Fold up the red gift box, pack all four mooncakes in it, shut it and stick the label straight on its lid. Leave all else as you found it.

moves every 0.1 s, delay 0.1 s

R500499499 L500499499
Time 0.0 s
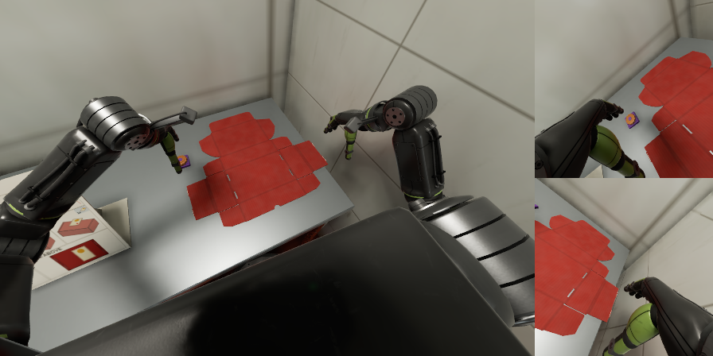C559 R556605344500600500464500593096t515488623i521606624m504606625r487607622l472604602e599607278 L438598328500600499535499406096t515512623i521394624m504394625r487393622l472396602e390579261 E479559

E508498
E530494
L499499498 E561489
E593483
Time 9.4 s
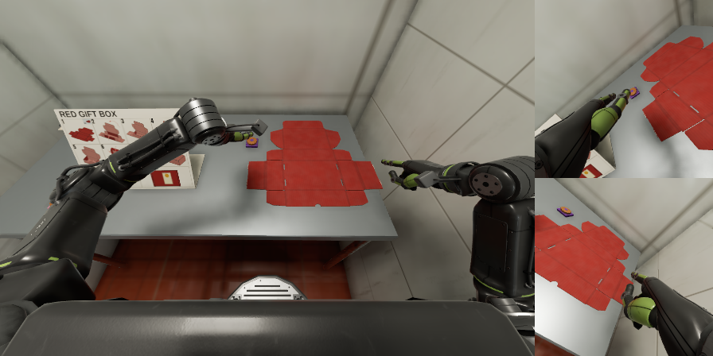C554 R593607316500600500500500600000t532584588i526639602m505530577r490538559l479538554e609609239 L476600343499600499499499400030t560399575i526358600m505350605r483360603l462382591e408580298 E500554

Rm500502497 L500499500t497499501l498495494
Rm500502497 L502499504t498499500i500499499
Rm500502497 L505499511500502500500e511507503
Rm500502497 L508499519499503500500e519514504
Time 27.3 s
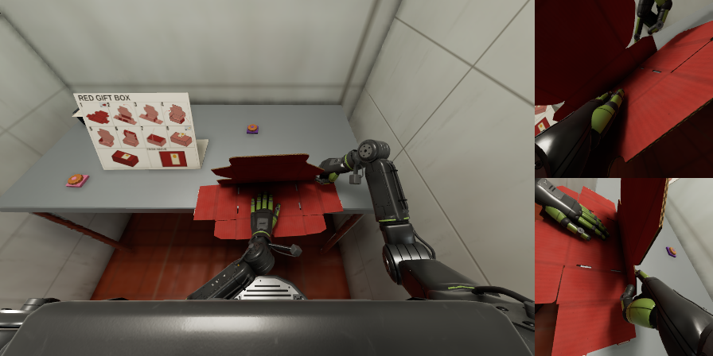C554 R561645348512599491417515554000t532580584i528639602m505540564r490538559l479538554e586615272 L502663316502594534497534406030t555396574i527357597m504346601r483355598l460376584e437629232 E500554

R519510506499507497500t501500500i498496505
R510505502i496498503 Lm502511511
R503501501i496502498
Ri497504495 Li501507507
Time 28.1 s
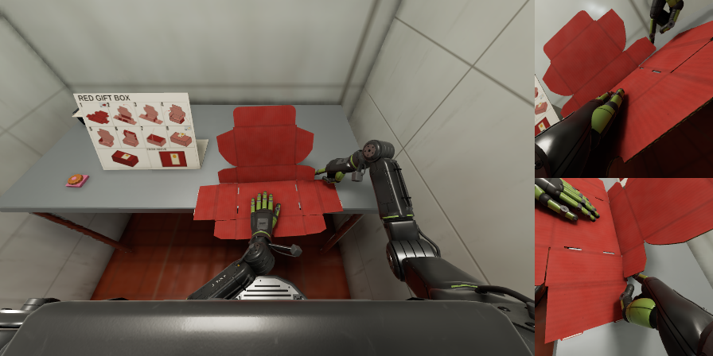C554 R567648350514598489421517559000t533580584i525640602m505540564r490538559l479538554e587614272 L501663317502594535497535406029t555396574i527357597m504346601r482355598l460376584e437630232 E500554

R498499500500500500500i510503496 Lm503511511
Ri506504495 Lr500503503
Ri499504495
R497497496i492505495 Lm503511512
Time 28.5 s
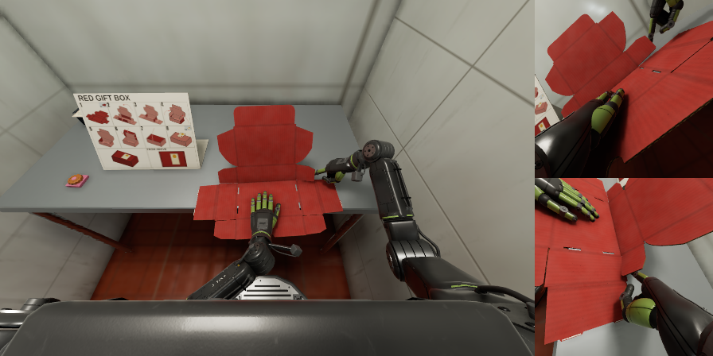C554 R567648350514598489421517559000t533580584i532643598m505540564r490538559l479538554e587614272 L502664316502594535497535406029t555396574i527357597m504346601r482355597l460376584e437630232 E500554

R493491486500498500500i490505495 Li501506507
R487485477500496500500i490504494 Lm503512512
R479486475500495500500i493503495
R471490479500494499500i499497504
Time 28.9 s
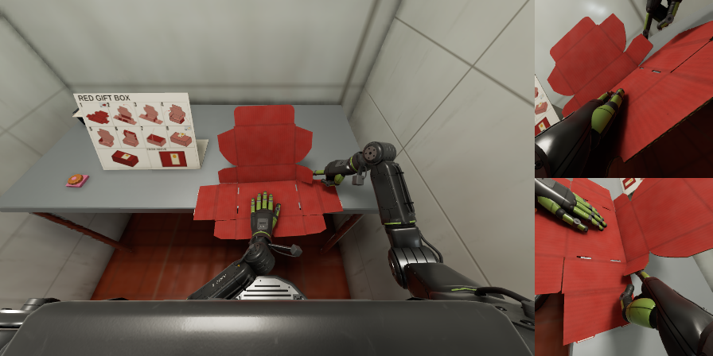C554 R561643342514599490418517555000t533580584i519646593m505540564r490538559l479538554e587616267 L502663317502594535497535406030t555396574i527357597m504346602r482355597l460376584e437630232 E500554

R465497490500494500500i507491511 Lm503511511
R463504502499495500500i509490512 Lr501503504
R468509513499495500500i509490510
R475511518500496500500i509494505
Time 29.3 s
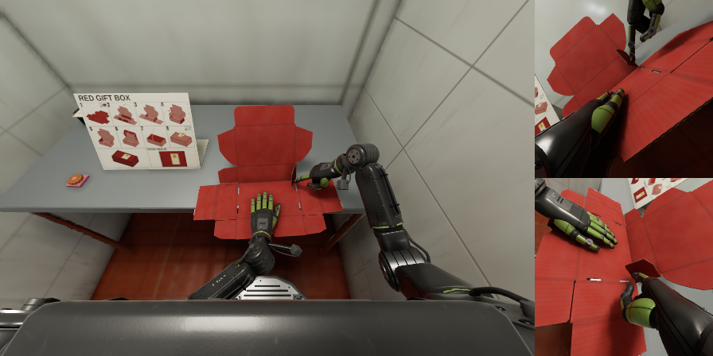C554 R547644342515598491414518548000t533580584i526635606m505540564r490538559l479538554e581617270 L502663317502594535497535406030t555396574i527357597m504346602r482355598l460376584e438630232 E500554

R484510517500497500500i509501498 Lr500503503
R493506511i504505495 Lr500502502
R503498499i495507494e499502497
R510490486501502500500i491508492 Li501506506r500503503
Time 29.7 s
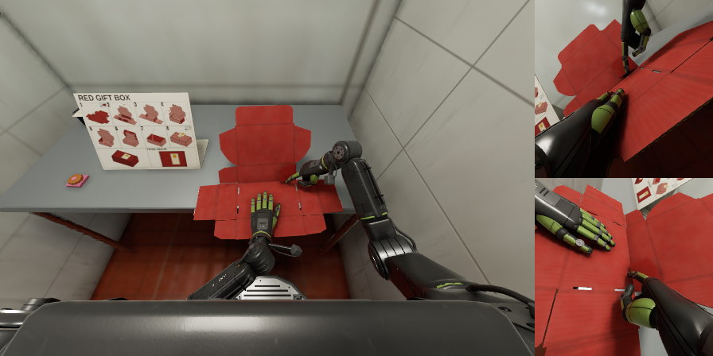C554 R543647345516598491413518546000t533580584i533636605m505540564r490538559l479538554e578617273 L502663316502594535497535406030t555396574i527357597m504346602r482355597l460376584e438630232 E500554

R518485479501504500500i491508492
R526485478500504500500i490507492
R534489482500504501500i492505494 L500509496m503511510
R540495486501504502500i500499501 L500505496i500505506
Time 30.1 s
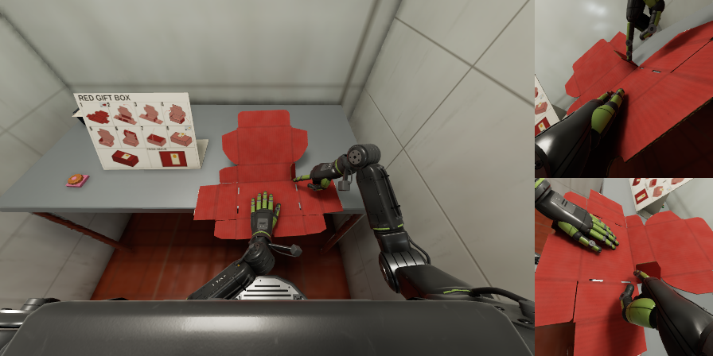C554 R554641337514599492416517551000t533580584i520645595m505540564r490538559l479538554e586618265 L502663317502594535497535406030t555396574i527357597m504346601r482355597l460376584e438630232 E500554

R544503486503502505500i505496505 L500497497494500501500m503512511
R542508484505501509500e518503466 L501488498493499501500
R534509480506501510500 L501481499491500501500i500505504m502511510r500501501
R523508475505501508500i501499501 L499478501489502501500i500499499m501509507r500498498
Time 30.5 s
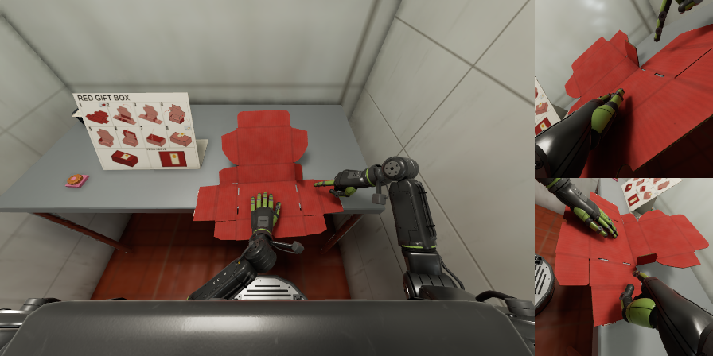C554 R571644330502600498416503554000t533580584i525641600m505540564r490538559l479538554e593619250 L502658316500596528497528404022t555396574i527362603m506355610r483358600l460376584e439630233 E500554

R510506470503502504500 L498479503487505502500i500495495m500505504e505500524
R500504467502502502500 L497481504485507503500i500495494m498493494r500498498e501498535
R497503467501501501500 L497483505483507503500m498490491e499495541
R497502467500501501500 L498484505483507502500i500499498m498491492e499492544
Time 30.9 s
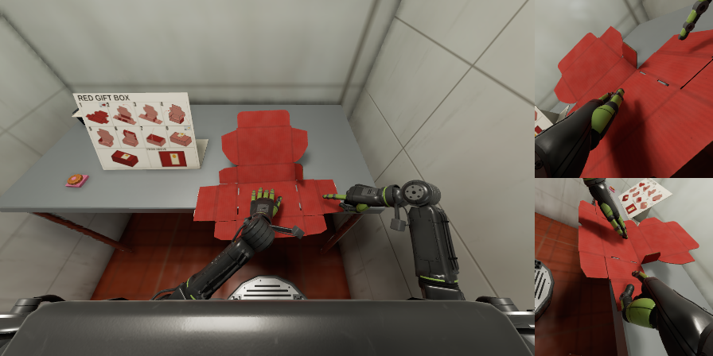C554 R573646316497600502417497556000t533580584i526640601m505540564r490538559l479538554e594621234 L501651317498600506488506401026t555396574i527358598m505353608r482355598l460376584e440629247 E500554

R497503467500502502500 L499484505483508502500i500499499m499495495e499490543
R497503466501502502500 L498485504483508502500m500497497e500488542
R497503466501502502500 L499484504484508502500m500498498e501486540
R497504466501501502500 L498485504485507503500m500498499e501485538
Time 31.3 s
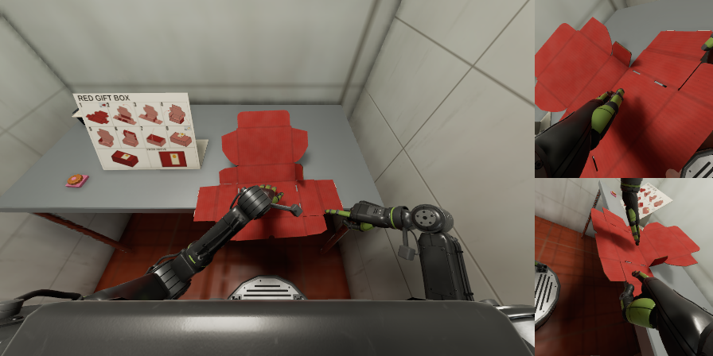C554 R572648301494600504419493558000t533580584i526640601m505540564r490538559l479538554e590620217 L500644318493598482476481405029t555396574i527357597m505348603r482355598l460376584e440624265 E500554

R495506467501501502500 L498488503486506502500e500484533
R492510470502501503500 L499494502488505501500e498486525
R487517473503501504500 L499503501494503501500e496492513
R483524476504500505500 L498510500498501500500e493497504
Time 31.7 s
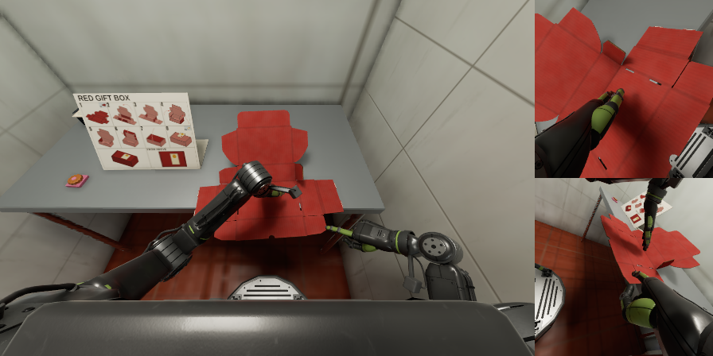C554 R569653288490599508420487559000t533580584i526640601m505540564r490538559l479538554e582618201 L500642318488594467470465411030t555396574i527357597m505346602r482355598l460376584e439618276 E500554

R480528480504500506500 L498514498e489498502
R477530487504500506500e485494482 L498516497e487496502
R473530498504500505500e496496492 L498517496m500503503e486496502
R471526508503500503500e502500502 L497519496m501503503e489496502
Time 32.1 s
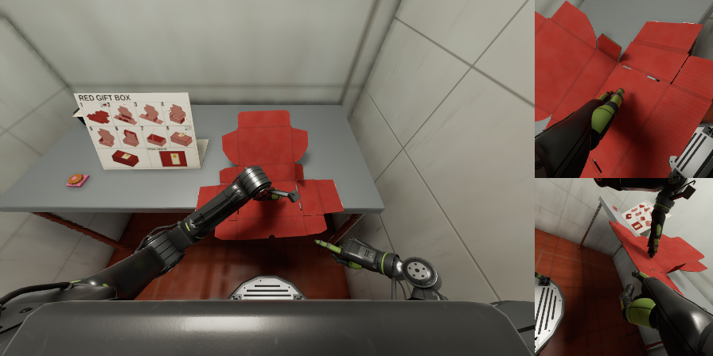C554 R559666284481597514422477558000t533580584i526640601m505540564r490538559l479538554e575616194 L500647318490595470470468410031t555396574i527357597m503343597r482355598l460376584e434617278 E500554

R469512517501500502500e499507510 L497516498m502504505e495498501
R472496521e494510513 L497513500494500502500m502506507
R479480517499500498500e494508510 Lm502505506
R488469511497500496500e499505509 L498511500m502506507
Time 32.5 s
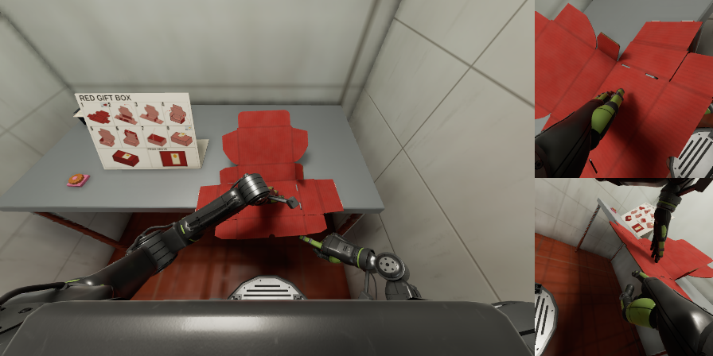C554 R547665291481597514422476558000t533580584i526640601m505540564r490538559l479538554e574619199 L500649318491596473469472409033t555396574i527356596m504341594r483354597l460376584e431617278 E500554

R495463511496500495500e505506514 Lm502507509
R497461516495500494500i500503497e509509525 Lm502509511
R498464522494500493500i499507493e510512538 Li499502503m502510513r499503503
R498468529494501493500i496508491e510514550 Lm503512515
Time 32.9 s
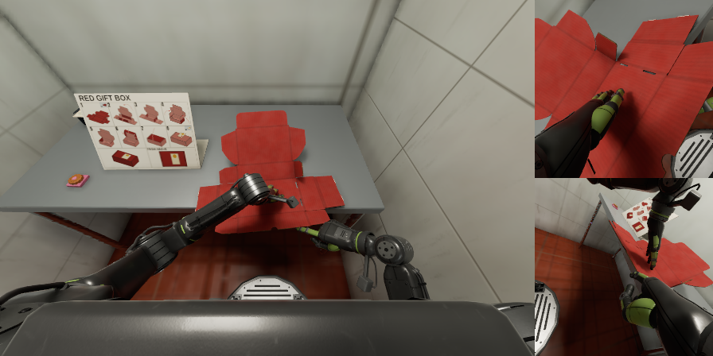C554 R546650296491599507420488558000t533580584i529638603m505540564r490538559l479538554e577623210 L500649319491596474470472409035t555396574i527353593m503339591r482353595l460376584e431617278 E500554

R497476536494501493500i492506494e508513559 Li500504505m503513516r500504505
R498483538494501492500i490504495e505510561 Li500504505m503514517r500503504
R499490534494502493500i490504495 Li500504505m504515518r500504505
R500497523496502496500i490504495 Li500503504m504516519r499505505
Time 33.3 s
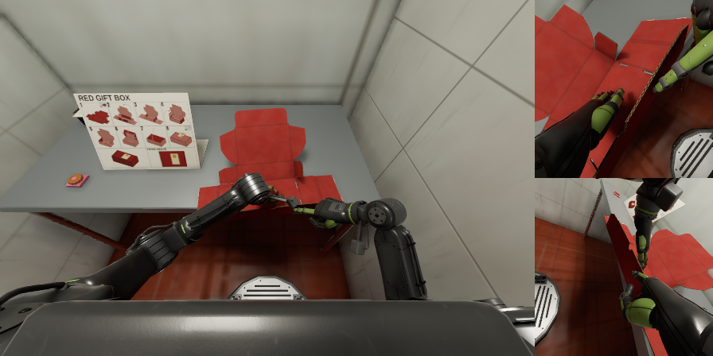C554 R546643309502600499419502558000t533580584i528641600m505540564r490538559l479538554e580626233 L500649319491596473470472409033t555396574i527355596m504340593r483354596l460376584e431616277 E500554

R501498503500502500500i490504494 Lt503501500i499504504m504516519
R502500487502503503500i490504494 Lt503501501i499504504m503517519r499504504
R505502477503503504500i491504494 Lm503518519
R511505475502503502500i498504495 Lt499499500i499502502m503518520r499504505
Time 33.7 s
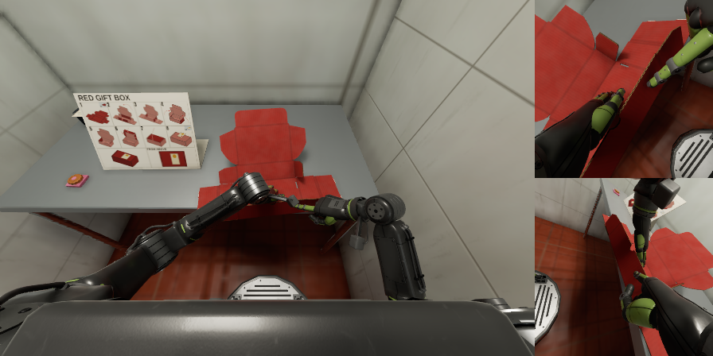C554 R546643305499600501419499559000t533580584i521643598m505540564r490538559l479538554e581626226 L500648319491596473470472409033t558397574i527357598m504341594r483356597l460376584e431616277 E500554

R524506478498504497500i503504495e507493473 Lt498499500m503519521
R535504486494505493500i510503496e513493489 Lm503520521r499503504
R538500499492504491500i511503496e519494509 Lt498499500i499501501m503524524
R534497512492502492500i511502496 Lm503526525r499503503
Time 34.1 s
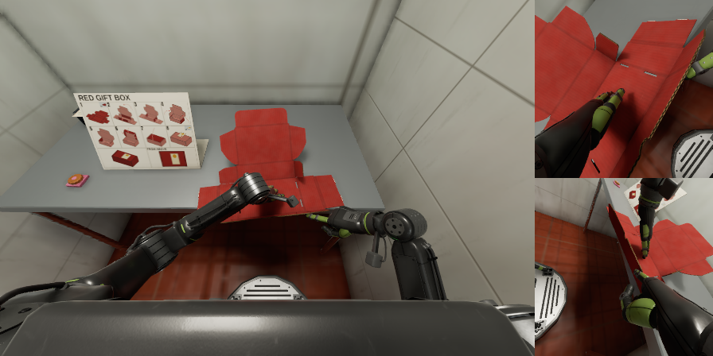C554 R560645299507600495423509563000t533580584i530646594m505540564r490538559l479538554e586623221 L500648319491596474470472409031t556396574i526358598m504341595r482356598l460376584e431616278 E500554

R522495524495497494500i504500500 Lm503527525r499503503
R508495532497493496500i494496506 Lm504528525r499502502
R494496536499490498500i489493509 Lm504528525
R482498534500488499500i489495506 Lt501501500i501499499m504529525r499501501
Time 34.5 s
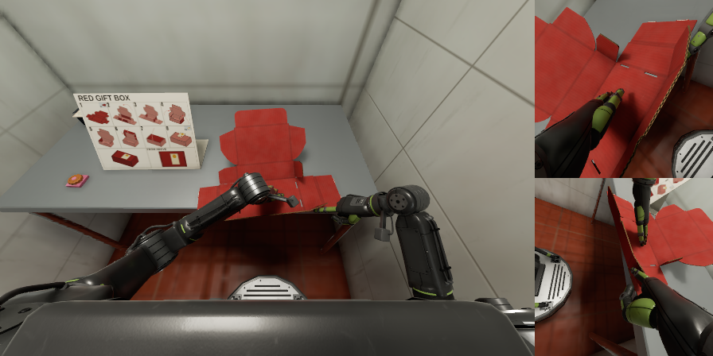C554 R565644311514598490418517554000t533580584i531640601m505540564r490538559l479538554e592621239 L500648319491596474470473409030t555396574i526358598m504343597r482357599l460376584e431616277 E500554

R471500527500486500500i490499501e489501538
R465501516500484500500i490501498e485502529 Lt501500500m504529525r499500500
R464504502500484500500i494505494 Li500499499m504530525
R468507490500486500500i502505494 Lm504531526r500499499
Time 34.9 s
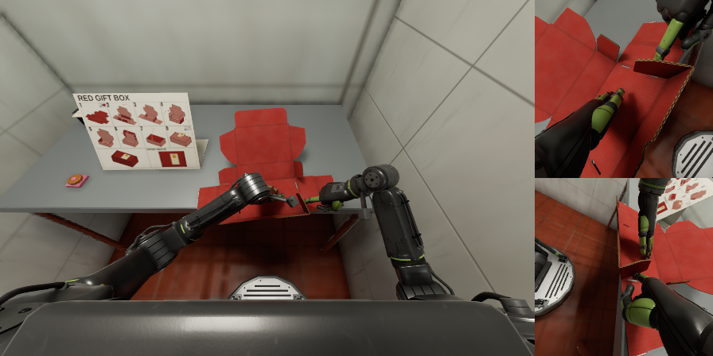C554 R552645318517598493408518534000t533580584i517638602m505540564r490538559l479538554e587622251 L500648319491596474470473409031t556396574i527357597m505343598r482357599l460376584e431616277 E500554

R478509484501489500500i511507493
R488507485501494501500i511505494 Lm503532526r500499499
R498501495500500501500i511502498 Lr500499499
R507493505499504500500t499500500i510497504 Lm502531525
